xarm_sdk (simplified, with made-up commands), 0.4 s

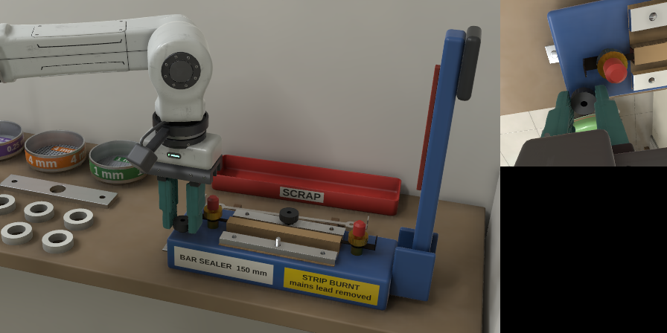R 743 -254 78, 0 0 -100, -18 -98 0, 25. Camera -92 -416 618, 88 8 -48, 10 -99 3
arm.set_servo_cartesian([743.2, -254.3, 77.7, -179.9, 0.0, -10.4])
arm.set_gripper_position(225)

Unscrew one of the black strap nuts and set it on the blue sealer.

arm.set_servo_cartesian([743.6, -254.8, 67.7, -180.0, 0.0, -10.4])
arm.set_gripper_position(361)
